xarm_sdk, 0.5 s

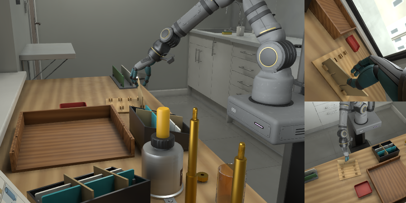R 458 -294 94, 1 -19 -98, 100 -8 3, 17, tips 13 25 104, 18 54 106, 4 54 105. Base. Camera 761 921 401, -27 -92 -29, -96 28 1
arm.set_servo_cartesian([458.1, -294.3, 94.3, 178.3, 11.0, 85.2])
arm.set_gripper_position(181)
arm.move_thumb(13.1, 24.6, 104.5)
arm.move_index(18.2, 54.4, 105.7)
arm.move_middle(3.5, 54.3, 105.4)
base.move(0.0, 0.0, 0.0)

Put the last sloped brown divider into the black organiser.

arm.set_servo_cartesian([457.5, -294.6, 72.4, 178.3, 11.0, 85.3])
arm.set_gripper_position(186)
arm.move_thumb(13.1, 24.5, 104.5)
